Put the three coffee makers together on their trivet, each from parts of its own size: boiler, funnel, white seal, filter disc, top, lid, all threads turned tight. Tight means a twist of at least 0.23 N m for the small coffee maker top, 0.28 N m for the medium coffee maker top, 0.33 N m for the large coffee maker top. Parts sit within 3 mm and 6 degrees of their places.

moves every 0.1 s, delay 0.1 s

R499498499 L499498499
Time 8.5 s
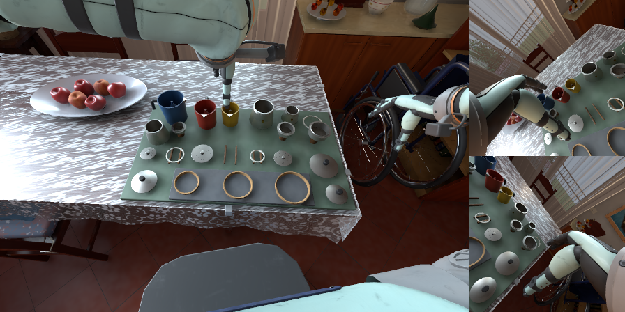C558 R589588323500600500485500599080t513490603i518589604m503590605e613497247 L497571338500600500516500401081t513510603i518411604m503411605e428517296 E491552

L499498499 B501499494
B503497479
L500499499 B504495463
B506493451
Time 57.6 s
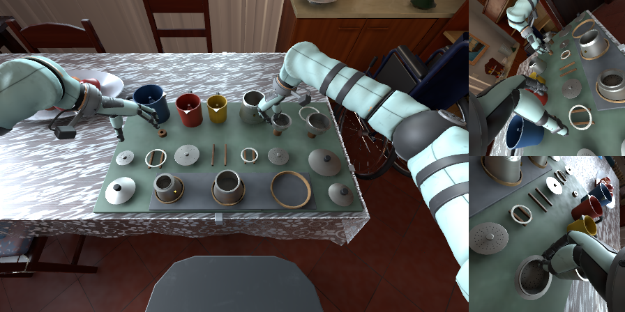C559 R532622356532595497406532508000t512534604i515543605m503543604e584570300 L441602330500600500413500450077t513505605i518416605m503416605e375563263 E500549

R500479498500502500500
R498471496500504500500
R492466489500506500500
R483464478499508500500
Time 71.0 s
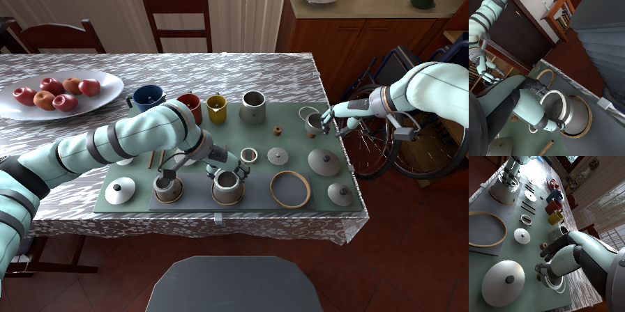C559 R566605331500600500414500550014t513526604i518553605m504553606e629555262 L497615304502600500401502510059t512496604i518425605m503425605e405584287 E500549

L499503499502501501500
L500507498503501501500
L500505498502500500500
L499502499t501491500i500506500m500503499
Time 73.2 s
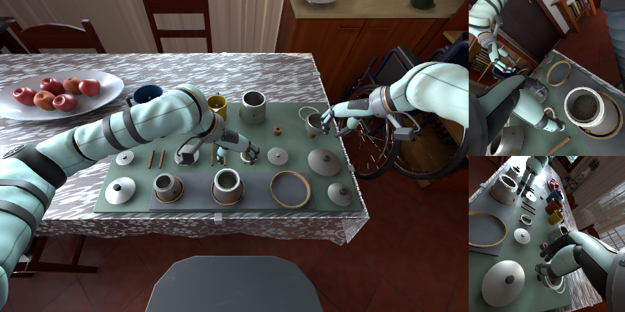C559 R566605331500600500414500550014t513526604i518553605m504553606e629555263 L504612317501600501400501494065t513499604i518422605m503421605e413582293 E500549

R499498499 L519518534500486499500
L512525523500487499500
L506527512501490500500
L502519504501494500500
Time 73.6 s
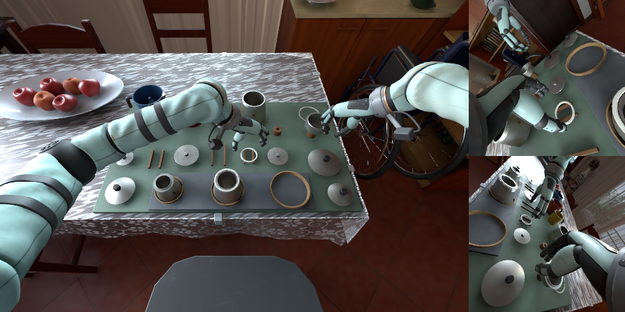C559 R566605331500600500414500550014t513526604i518553605m504553606e629555262 L512620331501600499403501474066t512500605i518422605m503421605e424585295 E500549

L500509500
L499503498
hold
L499499499
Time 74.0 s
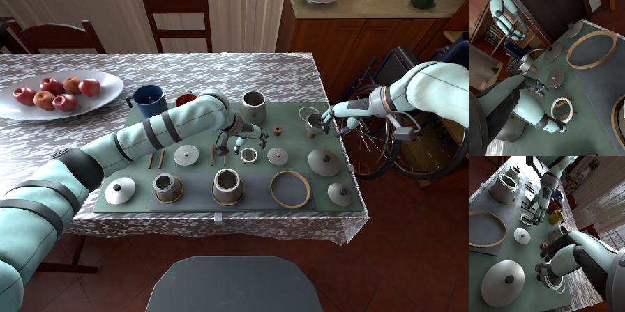C559 R566605331500600500413500550014t513526604i518553605m504553606e629555262 L513626333501600500405501469066t512500605i518422605m503421605e425588294 E500549

hold
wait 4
L499504499t500499500i500501500
L499510499t500494500i500504500m500502500
L500514499t500499500i500501500m500501500
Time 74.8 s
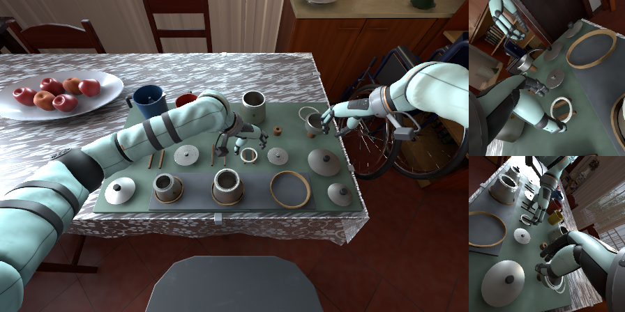C559 R566605331500600500414500550014t513526604i518553605m504553606e629555263 L513627333501600500405501469066t512500605i518422605m503421605e425589294 E500549

L500516499t500495500i500504500m500503500
L499512499t500501500i500499500m500501500
L499505499
hold
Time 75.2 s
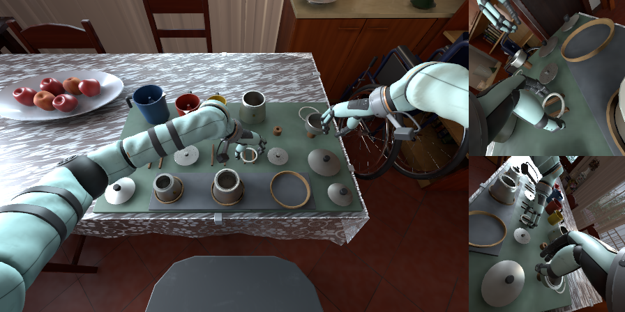C559 R566605331500600500414500550014t513526604i518553605m504553606e629555262 L513633333501600500405501469059t513496605i518425605m503424605e426592292 E500549

hold
Lt500498500i500503500m500503500
Lt500494500i500505500m500505500
Lt500496500i500505500m500505500
Lt500496500i500505500m500505500
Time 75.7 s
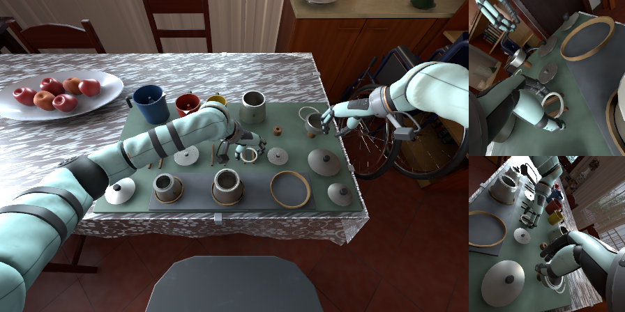C559 R566605331500600500414500550014t513526604i518553605m504553606e629555263 L513634333501600500405501469057t513496605i518426605m503426605e426592292 E500549

Lt500496500i500505500m500505500
Li500504500
Lt500499500i500501500m500501500
Lt500494500i500503500m500501500
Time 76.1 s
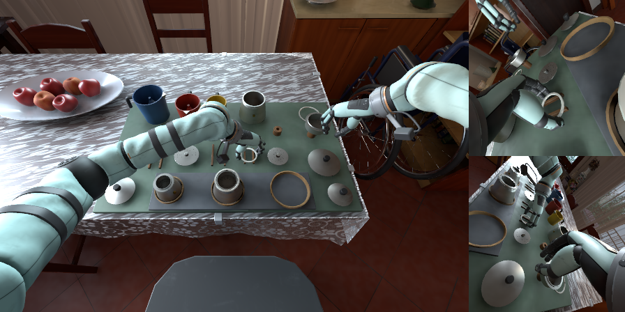C559 R566605331500600500414500550014t513526604i518553605m504553606e629555262 L513634333501600500405501469048t513492605i518431605m503431605e426592292 E500549

Lt501489499i500506499m500502499
Lt501487499i500507499m500503499
Lt501487499i499509499m500505499
Lm500506500
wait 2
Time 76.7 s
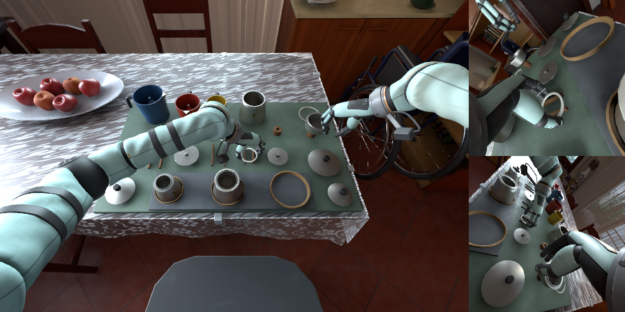C559 R566605331500600500414500550014t513526604i518553605m504553606e629555262 L513634333501600500405501469047t513491605i518432605m503432605e426592292 E500549

L499492499e501501500
L498484498501502500500
L494472496501506499500
L487463493500509499500
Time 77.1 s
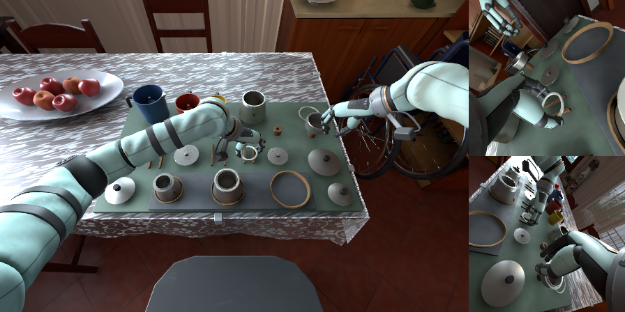C559 R566605331500600500414500550014t513526604i518553605m504553606e629555262 L513629332501600501404501472047t513491605i517432605m503432606e426591292 E500549

L476463487499511500500
L466469482499512500500
L458480479500512500500
L454489477499513500500
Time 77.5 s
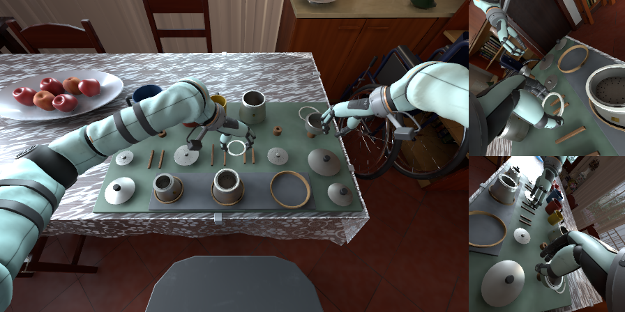C559 R566605331500600500414500550014t513526604i518553605m504553606e629555262 L501615327502600501401502487047t513491605i517432605m503432606e415584293 E500549

L453495476499513500500t500487499
L453498476499513500500
L453499476499513501500
L453499476499512501500e468493473
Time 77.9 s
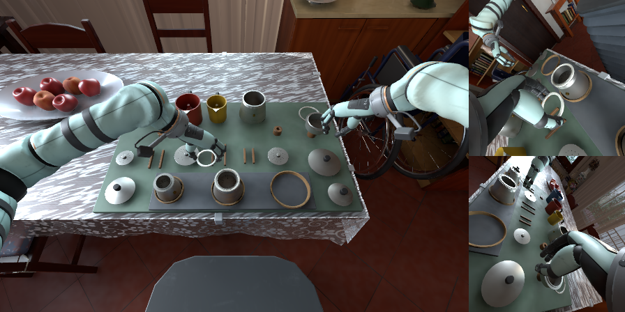C559 R566605331500600500414500550014t513526604i518553605m504553606e629555262 L481614317502600501400502507047t513491605i517432605m503432606e398580284 E500549

L453499476499512500500
L454500476499513500500
L461505480499512501500
L470510485499509501500
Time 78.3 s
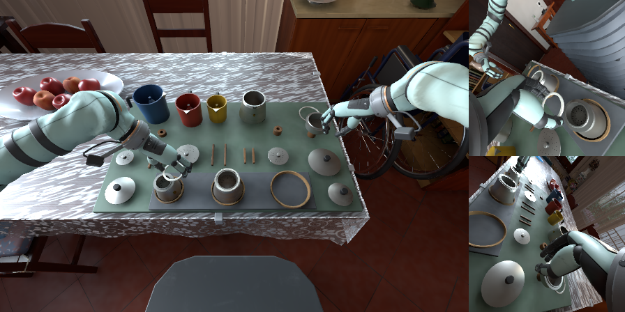C559 R566605331500600500414500550014t513526604i518553605m504553606e629555263 L462614307502600500403502525047t513491605i517432605m503432606e384576271 E500549

L483509491499505501500
L494505496
L499502499
hold
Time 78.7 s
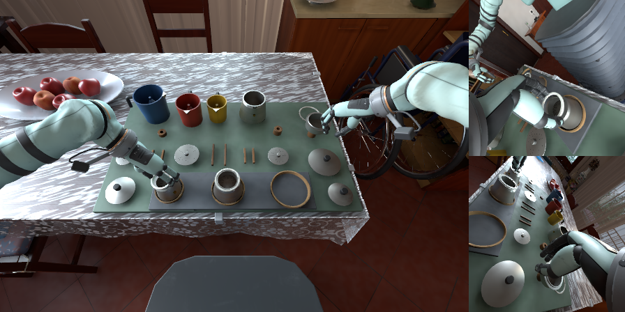C559 R566605332500600500414500550014t513526604i518553605m504553606e629555263 L455618304502600500405502531047t513491605i517432605m503432606e380575265 E500549

hold
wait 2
Lt499487499m501505499
hold
hold
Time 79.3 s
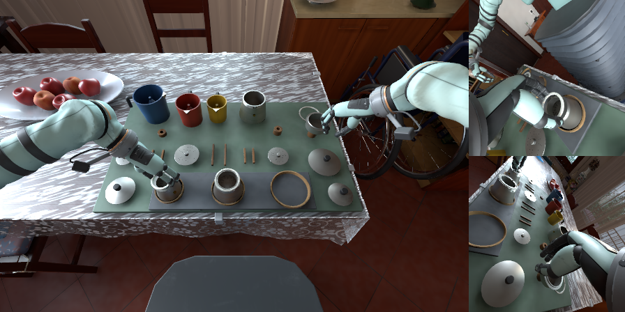C559 R566605332500600500414500550014t513526604i518553605m504553606e629555263 L455618304501600499405501531047t512491605i517432605m503432606e380575265 E500549

L500502498502500500500
L501506498504500499500
L501505498
L500502499t501490499i500506500m500504499
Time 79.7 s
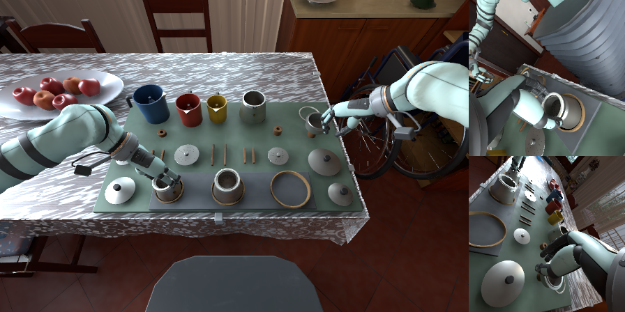C559 R566605332500600500414500550014t513526604i518553605m504553606e629555263 L456620304502600503405501531047t511491605i517432605m503432606e380576264 E500549

L500501499t500497500i500502500m500501500
L500500499t500501500i500499500m500499500
Lt500501500i500499500m500499500
Lt500502500i500498500m500498500
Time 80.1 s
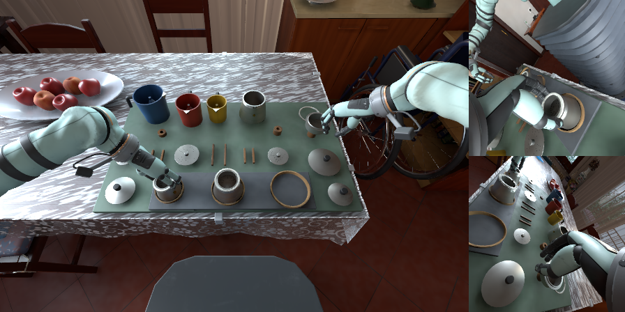C559 R566605332500600500414500550014t513526604i518553605m504553606e629555263 L456621304502600503405501531049t511493605i518431605m503431606e380577264 E500549

Lt500502500i500498500m500497500
Lt500505500i500494500m500494500
Lt501503500i500495500
Li500497500
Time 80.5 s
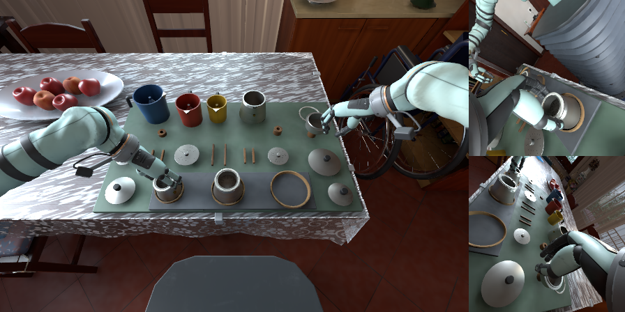C559 R566605332500600500414500550014t513526604i518553605m504553606e629555263 L456621304502600503405501531055t511495605i518428605m503428606e380577264 E500549

Lt501500500
Lt501500500
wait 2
R492493499 L500487499500498500500
R482488499501501501500 L499475500500495500500t500498500i500503500m500503500
R468490498501502501500 L493466504500489500500t500492500i500509500m500508500
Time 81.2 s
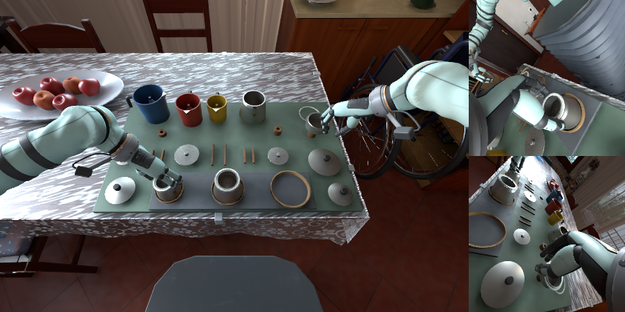C559 R565604331500600500413500550014t513526604i518553605m504553606e629555263 L456619304502600503404501530059t512497605i518425605m503425606e379576264 E500549

R456497498501502501500 L487461507499484500500t500489500i500512500m500512500
R452506498501503501500 L478465513499482500500t500489500i500512500m500512500
R455516498501503502500 L471473519499481500500t500490500i500512500m500513500
R466529499501502502500 L466482523499481500500t500490500i500510500m500511500
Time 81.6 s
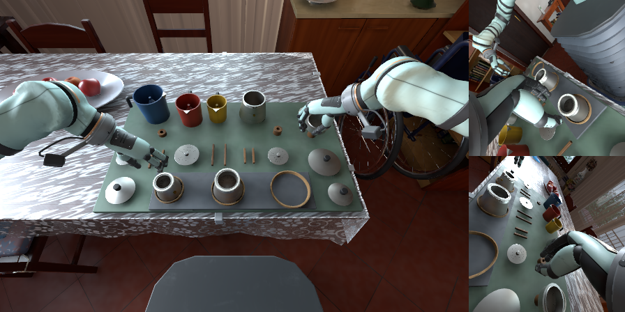C559 R548604331499600501415498553014t513526604i518553605m504553606e624559272 L450604308501600502400501508038t512487605i518437605m503436606e374564261 E500549

R478539499501502502500 L463489524499481500500t500490500i500505500m500506500
R488541498501503502500 L462495525500481501500t500498499i500503499m500502499
R496535498 L463498525500481501500t501488497i500510498m500506498
R500522498501501501500 L463499525499481501500t500497500i500501500m500501500
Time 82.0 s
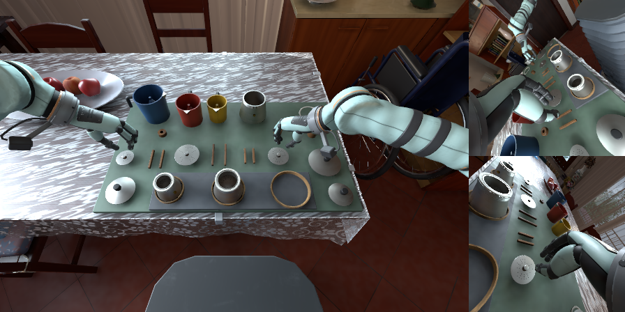C559 R536619331496600502417496556014t513526604i518553605m504553606e618571276 L434599318501600501402501479019t512477605i518446605m503445606e371556255 E500549

R501509499 L463500523499482500500t501491498i500504499m500503499
R500502499 L472505517500486501500t500503501i500496501m500498501
R500500499 L483509511500489501500t500503501
L492506505
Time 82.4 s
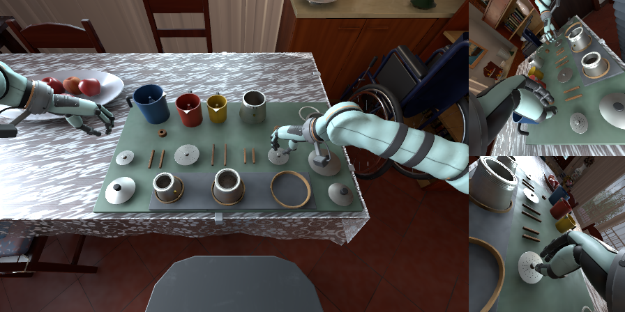C559 R536625331495600502418495557014t513526604i518553605m504553606e617575275 L419600329500600500411500455009t513471603i518450604m503448605e370555253 E500549

hold
L501499499
hold
hold
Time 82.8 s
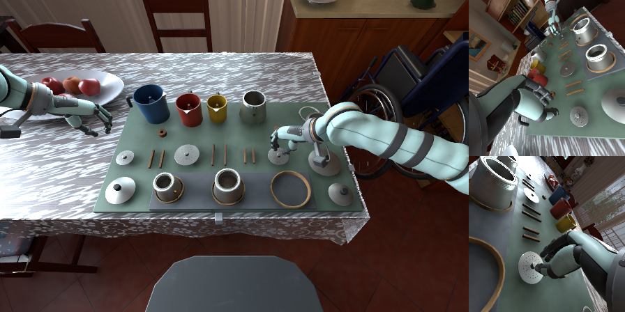C559 R536626331495600502418495557014t513526604i518553605m504553606e617575275 L417602330500600499413500450015t513475605i518447605m503447606e370555253 E500549

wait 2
R501498499 L502498499
hold
R501499499
hold
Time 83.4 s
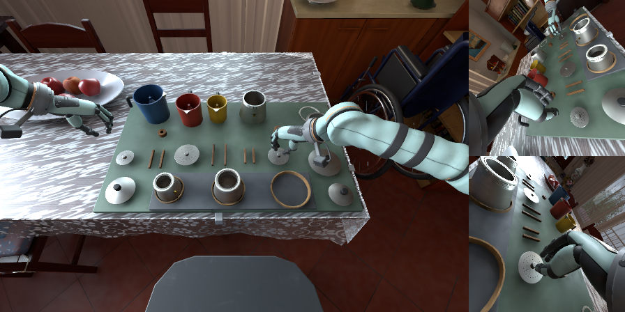C559 R536626331495600502418495557014t513526604i518553605m504553606e617575275 L418602330500600499413500450015t513475605i518447605m503447606e370555253 E500549

hold
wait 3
R501508499
R501516499
R500513499
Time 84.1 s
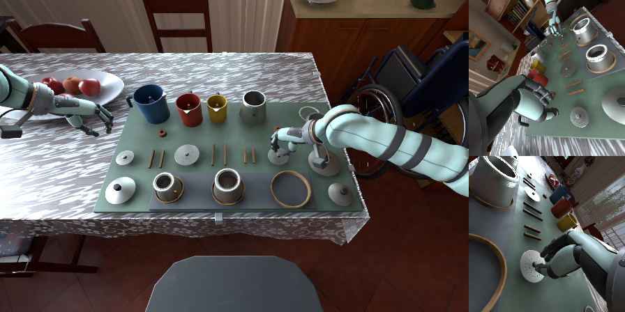C559 R537627331495600502418495557014t513526604i518553605m504553606e617576275 L418602330500600500413500450015t513475605i518447605m503447606e370555253 E500549

R500506499
hold
hold
Rt500502500i500497500m500497500
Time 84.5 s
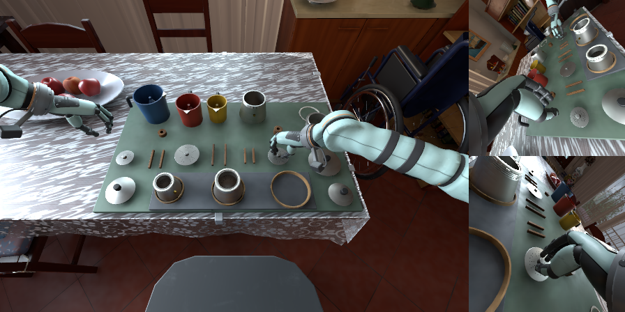C559 R536631331495600502418495557014t513526604i518553605m504553606e616578274 L418602330500600499413500450015t513475605i518447605m503447606e370555253 E500549

Rt500505500i500494500m500494500
hold
Rt500504500i500494499m500494499
Rt500499500i500499500m500494500
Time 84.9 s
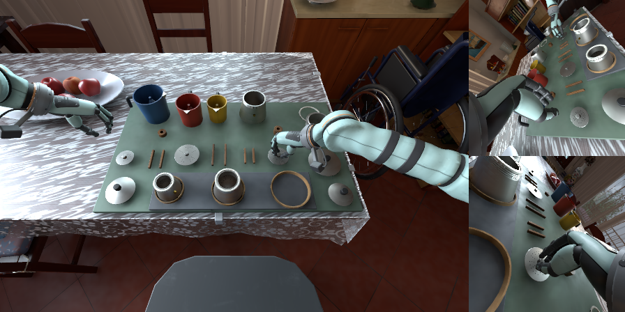C559 R536631331495600502418495557007t513529605i518549606m504548606e616578274 L418602330500600499413500450015t513475605i518447605m503447606e370555253 E500549

Rt500501499i500497499m500498499
Rt500506498i500495498m500500499
Rt500507498
hold
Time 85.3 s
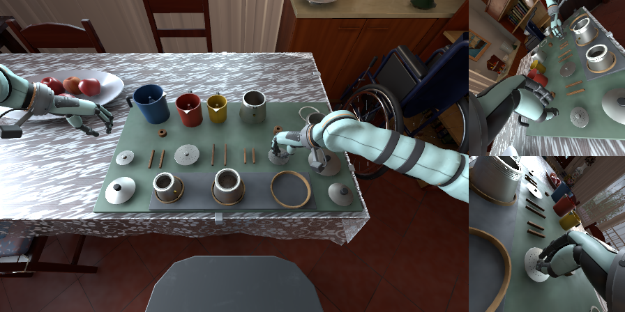C559 R537631331495600502418495557005t512528604i518547605m503546605e616578274 L418602330500600499413500450015t513475605i518447605m503447606e370555253 E500549

Rt501506499
hold
Rt502506499i499496499m500499500
hold
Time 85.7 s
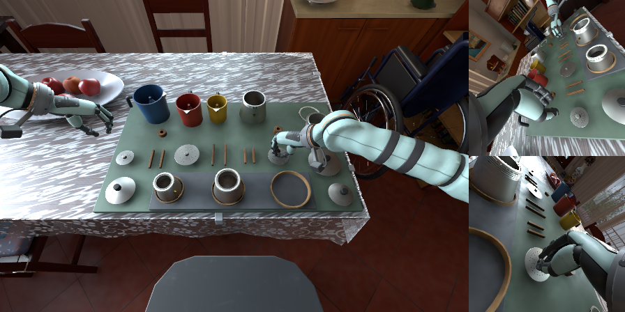C559 R536631331495600502418495557005t512529605i518548605m503546605e616578274 L418602330500600499413500450015t513475605i518447605m503447606e370555253 E500549

R501498499m500498499
R501493499i499495498
R500485499501498500500
R497473498501494500500
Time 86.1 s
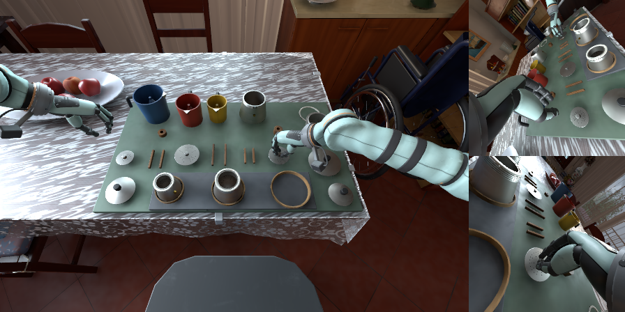C559 R537629331495600503418495557005t513530605i518548606m503546605e616578274 L418602330500600499413500450015t513475605i518447605m503447606e370555253 E500549

R493463495500490500500t502506498
R486461489500487500500t502507498
R477463483500486500500i500494499
R469471477499485500500t501507498i500494498
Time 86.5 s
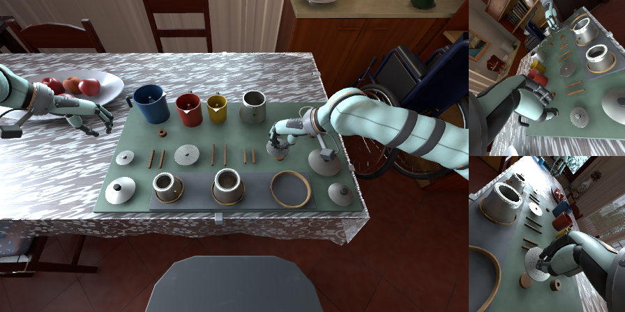C559 R532615328495600503410494543004t513530605i517548606m503546605e617570277 L418602330500600499413500450015t513475605i518447605m503447606e370555253 E500549

R464480473499485500500
R461489471500485500500
R460495471500485500500
R460498471500486501500e471512518
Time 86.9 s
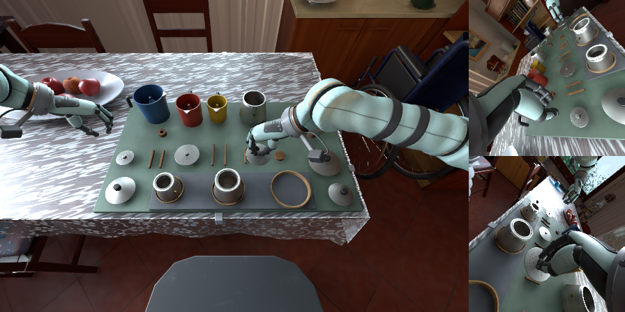C559 R515608317495600501402495521004t513530605i518548606m503546605e610568286 L418602330500600499413500450015t513475605i518447605m503447606e370555253 E500549

R461499471500486501500e470513517
R468504475500487500500
R477509482500490500500
R488508490499494501500
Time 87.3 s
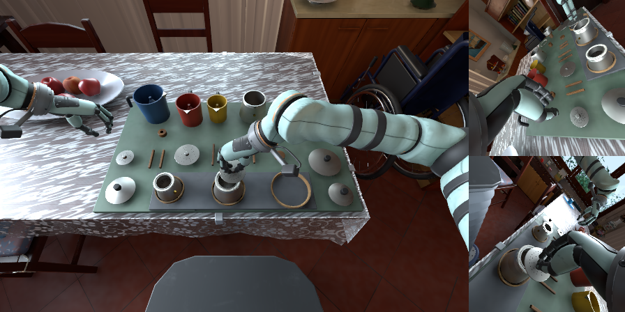C559 R500609306495600500400495501004t513530605i518548606m503546605e598572293 L418602330500600499413500450015t513475605i518447605m503447606e370555253 E500549

R497504496
R501501498
hold
hold
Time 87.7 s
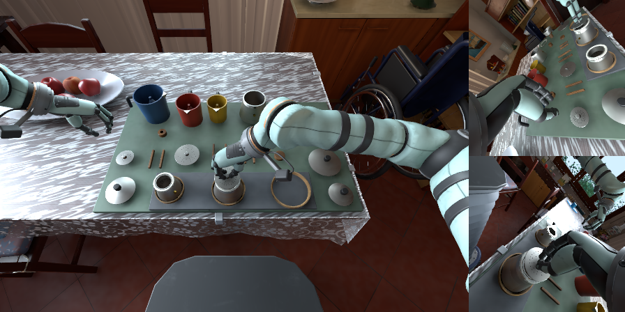C559 R498612304495600499400495498004t513530605i518548606m503546605e595575294 L418602330500600499413500450015t513475605i518447605m503447606e370555253 E500549

hold
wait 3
R501504499499500499500
R501508499498500498500
R501506499
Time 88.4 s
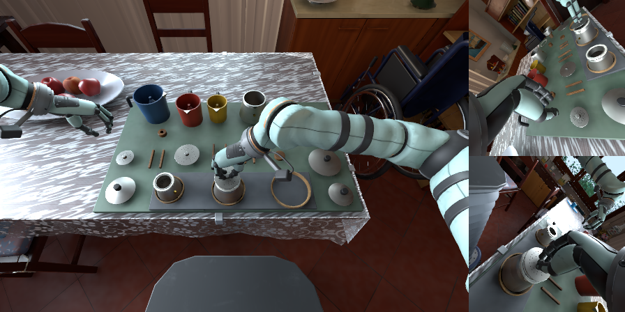C559 R498613304495600499400495498004t513530605i518548606m503546605e595575294 L418602330500600499413500450015t513475605i518447605m503447606e370555253 E500549

R502502500500500499500t501506498i499496499m500499500
Rt500502500i500499500m500499500
R501499499t500499500i500501500m500501500
Rt500498500
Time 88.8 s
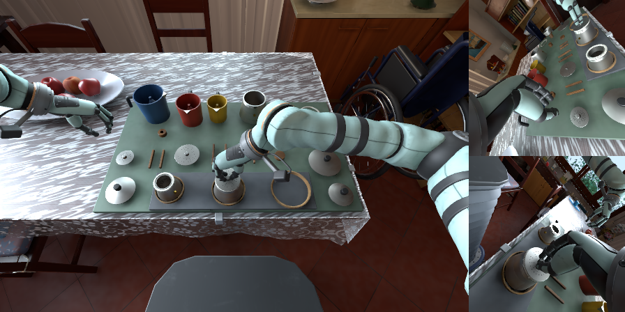C559 R498615304497600497400497498005t513530605i518549606m503546605e594576294 L418602330500600499413500450015t513475605i518447605m503447606e370555253 E500549

Rt500498500i500502500m500502500
Rt500498500i500502500m500503500
Rt500497500i500504500m500504500
Rt500498500m500505500
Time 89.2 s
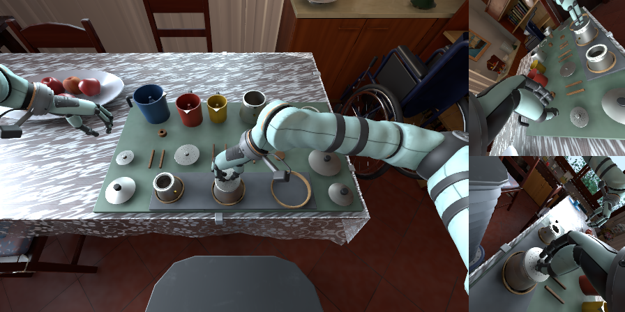C559 R498615304497600497400497498010t512527605i518551606m503549605e594576294 L418602330500600499413500450015t513475605i518447605m503447606e370555253 E500549

hold
hold
hold
hold
R502487500500502500500 L500507498501498500500
